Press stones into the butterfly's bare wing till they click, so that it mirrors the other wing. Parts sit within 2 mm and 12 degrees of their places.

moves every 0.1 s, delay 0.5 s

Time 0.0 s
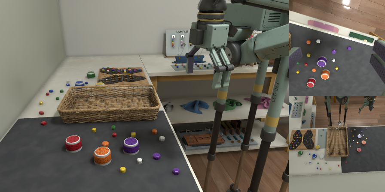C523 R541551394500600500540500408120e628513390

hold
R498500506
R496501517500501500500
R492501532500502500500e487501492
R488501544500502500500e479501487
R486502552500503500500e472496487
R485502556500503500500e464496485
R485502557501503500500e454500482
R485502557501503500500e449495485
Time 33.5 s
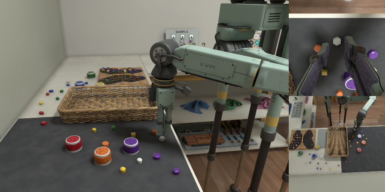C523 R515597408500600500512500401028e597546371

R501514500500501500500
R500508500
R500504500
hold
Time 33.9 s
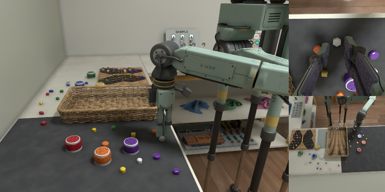C523 R516599408500600500511500401028e597546371

hold
R500500500500500500472
hold
hold
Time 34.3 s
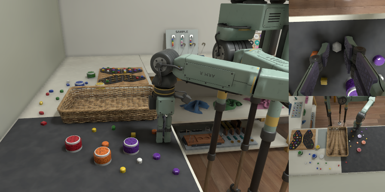C523 R516604408500600500509500400028e598549371

hold
hold
hold
hold
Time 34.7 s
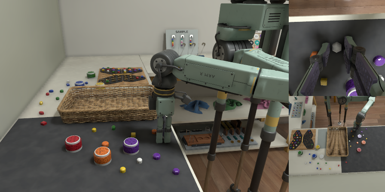C523 R516604408500600500509500400022e598550371

hold
R500488501
R499475502
R497461509
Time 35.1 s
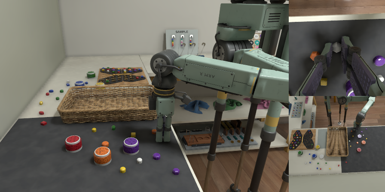C523 R516604408500600500509500400016e598550371

R495456518
R491459533
R488470545
R485482553500499500500
R484491556
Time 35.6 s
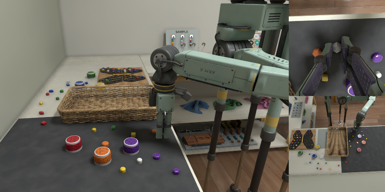C523 R516598409500600500509500400016e597545371

R485497557
R485500558501500500500
R485501557
R484501558
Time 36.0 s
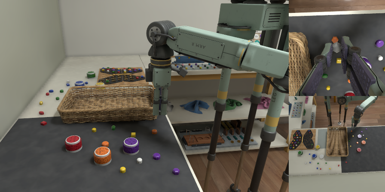C523 R512583423500600499509499400016e581534371

R484500557
R484500557501499500500
R484500557
R484500557
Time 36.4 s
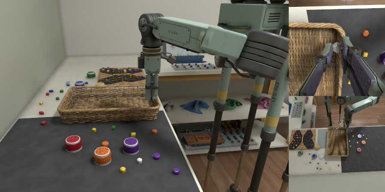C523 R505581446500600499510499401016e557527377

R484500558
R484500557
R484500557
R484501556
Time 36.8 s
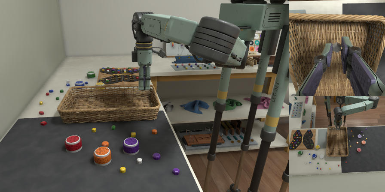C523 R499581470501600499511499401016e533522390

R484501557
R483500557501499501500e474497553
R483500558e478497555
R483500557
